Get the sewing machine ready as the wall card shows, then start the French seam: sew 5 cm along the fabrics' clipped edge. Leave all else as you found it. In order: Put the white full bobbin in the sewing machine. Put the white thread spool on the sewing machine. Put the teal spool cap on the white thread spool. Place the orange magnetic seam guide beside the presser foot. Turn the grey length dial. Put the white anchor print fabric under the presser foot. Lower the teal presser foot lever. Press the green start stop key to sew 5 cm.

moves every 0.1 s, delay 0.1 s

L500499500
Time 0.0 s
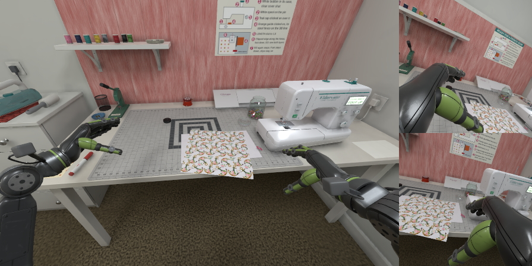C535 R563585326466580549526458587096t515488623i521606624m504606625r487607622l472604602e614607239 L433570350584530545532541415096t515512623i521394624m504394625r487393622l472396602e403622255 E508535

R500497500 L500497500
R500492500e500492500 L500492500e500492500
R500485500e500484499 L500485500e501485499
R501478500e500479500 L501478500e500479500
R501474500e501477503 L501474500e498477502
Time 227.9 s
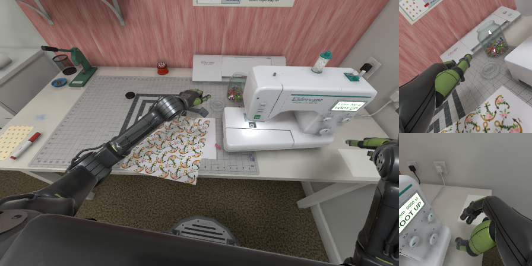C553 R620597314503574567600500496036t515521624i524573625m506572625r490540566l478540559e593619233 L492618374517594530476533409000t564404580i523420605m504416611r487422606l468431591e418605295 E508553

L452496491497492505500
L452498491496492504500
L452501491496492502500
L452502492496493501500
L452502492495493501500
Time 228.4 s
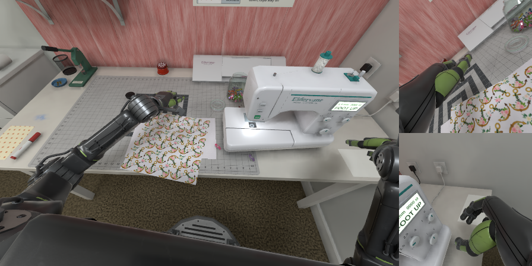C553 R620597314503574567600500496036t515521624i524573625m506572625r490540566l478540559e593619233 L465617368505596526489527404000t564404580i523420605m504416611r487422606l468431591e402601288 E508553

L454502493495493501500
L462502494497495501500
L474501496498497501500
L487500498
L497500499499499500500
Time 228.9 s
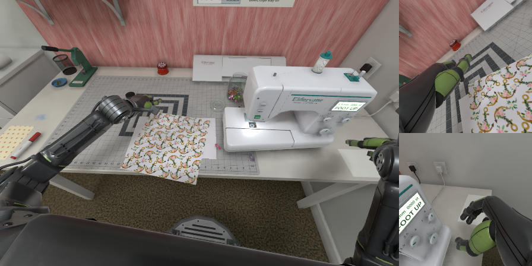C553 R620597314503574567600500496036t515521624i524573625m506572625r490540566l478540559e594619233 L444618365501598520498520402000t564404580i523420605m505416611r487422606l468431591e389594279 E508553

hold
hold
hold
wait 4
Lt503503501i500499502m500501500
Lt512522514i498494511m500509497r500505499l500501500
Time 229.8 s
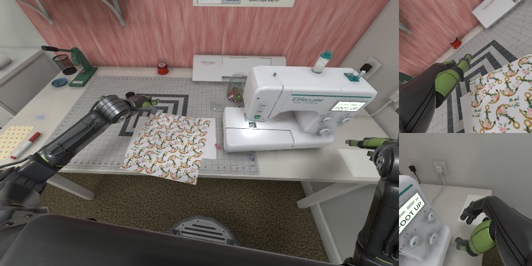C553 R620597314503574567600500496036t515521624i524573625m506572625r490540566l478540559e593619233 L443619365501598519499519402000t564404580i523419605m505416611r487422606l468431591e388594278 E508553

Lt506553533i495485519m500526488r501520491l501507497
Lt479581542i494480516m501535473r502533475l506522487
Lt443587530i494486508m502529471r503531465l509527477
Lt450558514r502518471l512520473
L500499500t465530500i498496499l508507483
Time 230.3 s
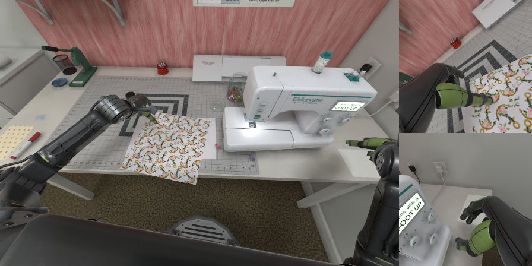C553 R620597314503574567600500496036t515521624i524573625m506572625r490540566l478540559e593619233 L443619365501598519499519402052t539492626i516397624m506453583r489456577l475456574e388594278 E508553

Lt486512497m500502494r500502494l503502491
Lm500502496l501500496
Ll501500498
Lm500501499
hold
hold
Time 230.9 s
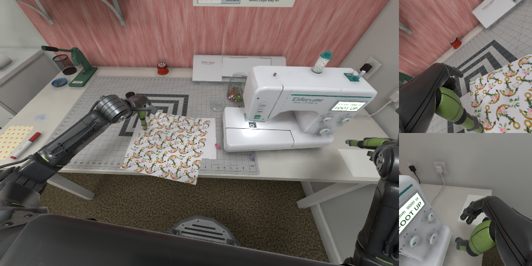C553 R620597314503574567600500496036t515521624i524573625m506572625r490540566l478540559e593619233 L443619365501598519499519402072t515512623i515394623m506457575r490460566l479460560e388594279 E508553

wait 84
Rt500495501i499506501m500494497
Rt500484502i496517502m499479483
Rt500474501i496527500m499474466
Rt501473498i495525498m500480459
Rt500481497i494517497m501492468
Rm501498486
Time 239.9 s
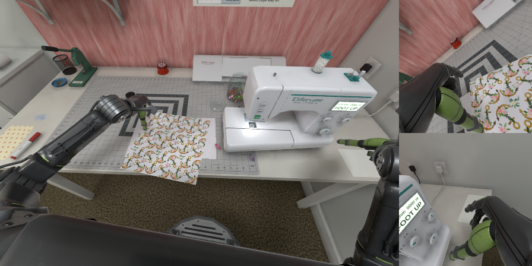C553 R620597314503574567600500496064t515494625i519602625m505545586r490540566l478540559e593619233 L443619365501598519499519402072t515512623i515394623m506457575r490460566l479460560e388594279 E508553

Rm501499493
hold
Rm500500497
hold
R498500500499499500500t500510501i500490501
R494501500497496499500t500504501i500496501m500500499
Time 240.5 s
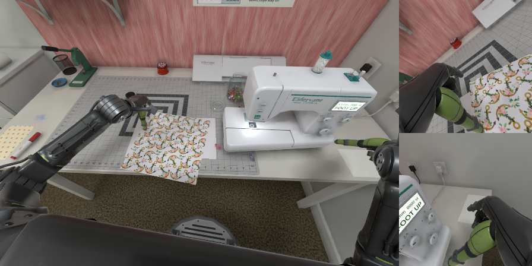C553 R620597314503574567600500496071t515488623i515605624m506544575r490540566l478540559e593619233 L443619365501598519499519402072t515512623i515394623m506457575r490460566l479460560e388594279 E508553

R489502500494492497500t500505501
R485503501492489495500t500502500i500498500
R481503502490487495500t500510502i500489502m500500499r500500499l501500499
R480503502490486495500t500505500i500495500m500500501r500499500l501499501
R480504502490486496500t500506501i500495501m500499500r500500499l501500500
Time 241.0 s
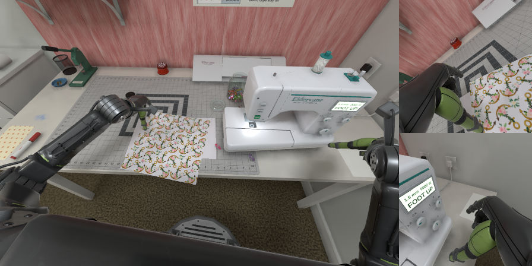C553 R613599315498582557599494513058t515497625i515595626m506544574r490540566l479540559e597617233 L443619365501598519499519402072t515512623i515394623m506457575r490460566l479460560e388594279 E508553

R480504502489486496500t500498499i500502499m500500501r500500501l500500501
R480504502489486495500t500502500i500497500m500500499r500501500
R480504502490486495500t500498499i500502499m500501500r500500501
R480504502490486495500t500505500i500496500m500500499r500500499l500500499e510492509
R479504502490486495500t500498500i500503500m500500501r500499500l500499500e510491511
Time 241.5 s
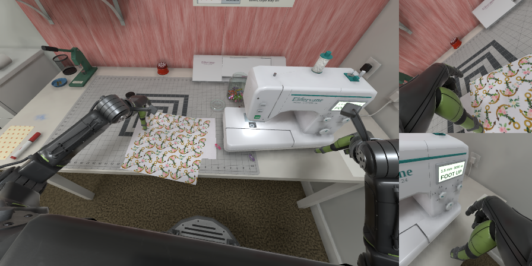C553 R601602315493592538591491540051t515501625i515591626m506544574r490541566l479539560e602614236 L443619365501598519499519402072t515512623i515394623m506457575r490460566l479460560e388594279 E508553

R478504502490486496500t500498500
R477504502490486496500r500500501l500500501
R476504502491485495500
R475504502492485495500e506492514
R473504502492485496500e513484515
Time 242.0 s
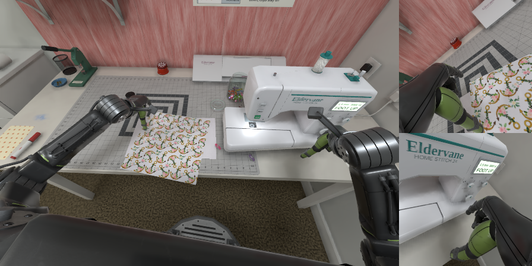C553 R589605316495598518576492565054t515500625i515594626m506544575r490540566l479539560e605610243 L443619365501598519499519402072t515512623i515394623m506457575r490460566l479460560e388594278 E508553

R472504502492484496500e515480517
R471503501493484496500e511482518
R469503501494484497500e505487520
R466502501496483497500e499491521
R464502501497483497500e493496521
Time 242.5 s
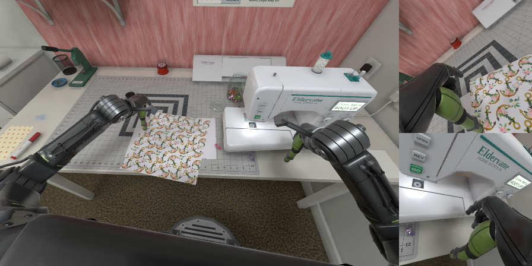C553 R573608316500600503552498585055t515499625i515594626m506544575r490540567l479539560e610601254 L443619365501598519499519402072t515512623i515394623m506457575r490460566l479460560e388594278 E508553

R462501500498483498500e491497522
R460501500499482499500e493492523
R459501500499482499500e494488525
R459501500499482498500e489492525
R460502500500482498500e483499521
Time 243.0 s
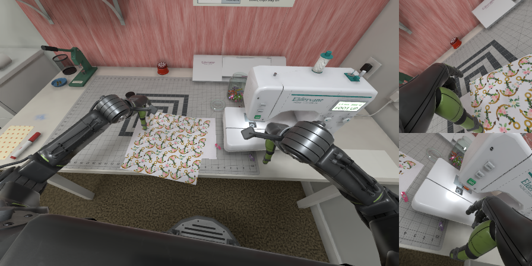C553 R552609317505600500521499598055t515499625i515594626m506544575r490540567l479539560e606597267 L443619365501598519499519402072t515512623i515394623m506457575r490460566l479460560e389594278 E508553

R461503499500482499500e481503518
R462503499500482498500
R464504499501483497500
R466505499502483497500
R467506499502482497500
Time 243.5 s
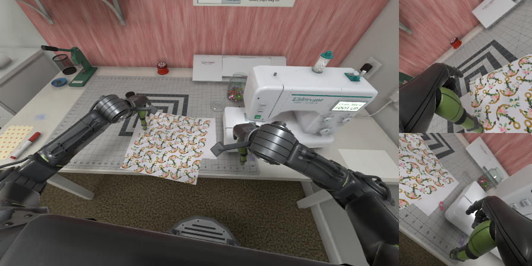C553 R530611317510599502487499599055t515499625i515594626m506544575r490540567l479539560e596597278 L443619365501598519499519402072t515512623i515394623m506457575r490460566l479460560e389594278 E508553

R468507498503482497500
R470508498503483497500
R472508498503483496500
R473509498504483496500
R473510498504483497500
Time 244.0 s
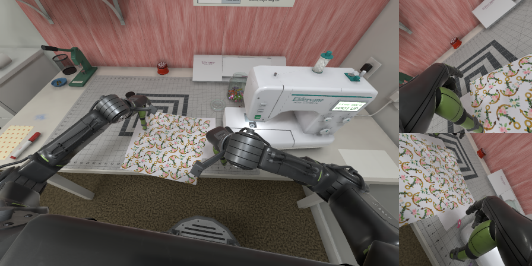C553 R513616317515598511454497589055t515499625i515594626m506544575r490540567l479539560e587598283 L443619365501598519499519402072t515512623i515394623m506457575r490460566l479460560e389594278 E508553

R474510498504484496500e490497508
R475510498505484496500e488499506
R475510498505483496500e487505502
R475511497504483496500
R476511497505483496500
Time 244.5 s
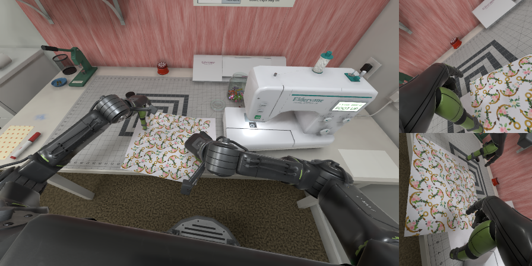C553 R498622317518595524428496570055t515499625i515594626m506544575r490540567l479539560e580599286 L443619365501598519499519402072t515512623i515394623m506457575r490460566l479460560e389594278 E508553

R476511498505483496500
R476511498504484496500
R476511498504484496500
R476510498505483496500
R478509498505485496500
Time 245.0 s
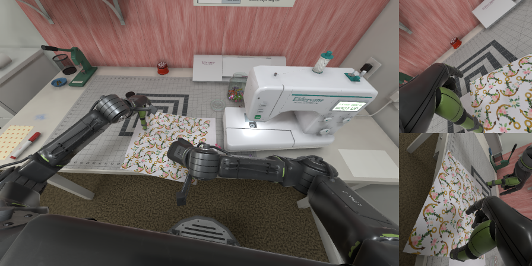C553 R484629317516591538410498543055t515499625i515594626m506544575r490540567l479539560e573598289 L443619365501598519499519402072t515512623i515394623m506457575r490460566l479460560e389594278 E508553

R483507498503488497500
R490504498502492498500
hold
R500499499
hold
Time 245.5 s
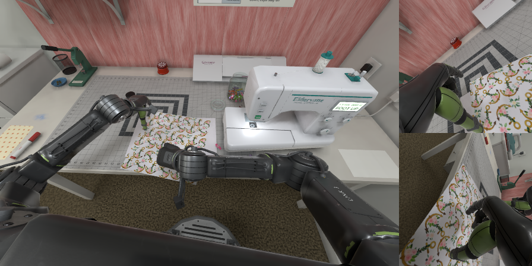C553 R476632316513588545403501525055t515499625i515594626m506544575r490540567l479539560e569597292 L443619365501598519499519402072t515512623i515394623m506457575r490460566l479460560e389594278 E508553

hold
hold
hold
R501499498
hold
hold
R501499499
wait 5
R502503499500499501500
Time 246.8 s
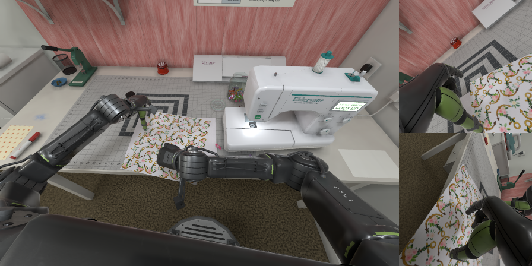C553 R476632316513588545403501525055t515499625i515594626m506544575r490540567l479539560e569597292 L443619365501598519499519402072t515512623i515394623m506457575r490460566l479460560e389594278 E508553

R504509499
R506515499501499501500
R506517499501499502500e509505493
R504515499
R502511499
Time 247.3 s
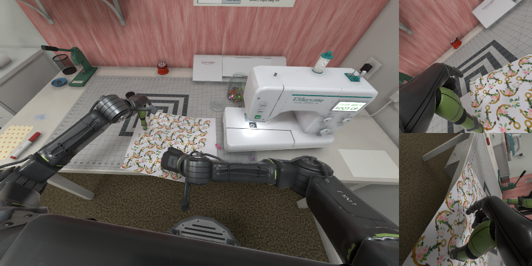C553 R478639316510588546403499524055t515499625i515594626m506544575r490540567l479539560e572599289 L443619365501598519499519402072t515512623i515394623m506457575r490460566l479460560e389594278 E508553

R500507499
R500503499
R501503500t501501500
hold
Rt502506501i500497501m500500499r500500499l500500499
Rt502513501i500490501m500500497r500500497l501500497
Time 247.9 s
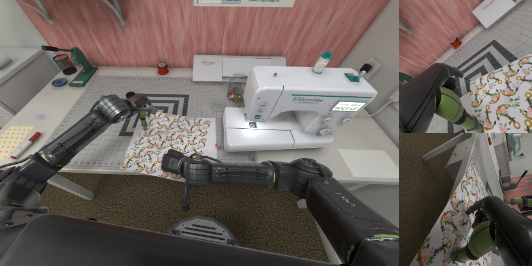C553 R477642316510588546403499523056t513498624i515594626m506544575r490540567l479539560e572600288 L443619365501598519499519402072t515512623i515394623m506457575r490460566l479460560e389594279 E508553

Rt502518501i501484501
R503502500t502519501i501484500m500500497r500500497
R505503499t503513501m500500497r500500497l501500497
R507503499500498500500t503505500i501495499m500500497
R509504498500497500500t503503499m500500497r500500497
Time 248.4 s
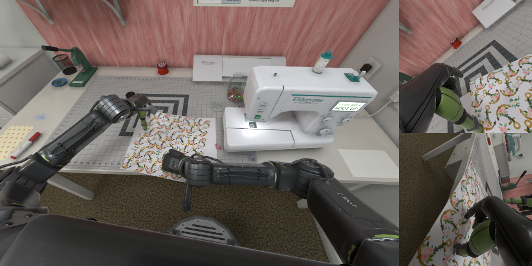C553 R478641316509588547403498523036t512512625i515581626m506544570r491540562l479539556e573600288 L443619365501598519499519402072t515512623i515394623m506457575r490460566l479460560e389594279 E508553

R511504499499496500500t503504499i500497499m500500497r500500497l500500498
R512504499499496500500t503489500i500510500m500500497r499501498l500501498
R513504499500496500500t502486501i500510500m500500499l499501499
R513503499500496500500t502483501i500511500m500500501r499501501l500501501
R512503498499496500500m500500503r500501502l500500502
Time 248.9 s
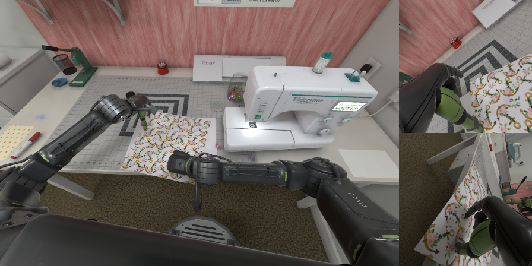C553 R483642315506588547401498515040t511511625i515588626m506544566r490540559l479540553e579598287 L443619365501598519499519402072t515512623i515394623m506457575r490460566l479460560e389594279 E508553

R512503498499497500500t504492500i500503500m500500503r500500503l501499503
R511503498500497500500t504494500m500500503r500500503
R509502499500497500500t505510500i501485500m500500503l500499502
R507502500r500500502l500500502
R505503500m500500502
